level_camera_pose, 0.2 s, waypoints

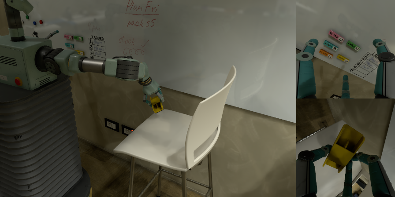R 59 723 1425, 42 87 24, 89 -44 5, 39, tips 0 -46 147, 9 16 141, -9 16 141. L -669 538 2009, 57 0 82, 36 -90 -25, 142, tips 0 82 147, 71 -41 147, -71 -41 147. Base. Camera 1521, 0 44 90, 100 0 0
R515681606542587524589456505039t500500500i500500500m500500500 L333634752557500582536410475142t500500500i500500500m500500500 B500500500

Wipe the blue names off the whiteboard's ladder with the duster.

R495681649561566544569429511025t500541485i506472495m494472495 B501501500
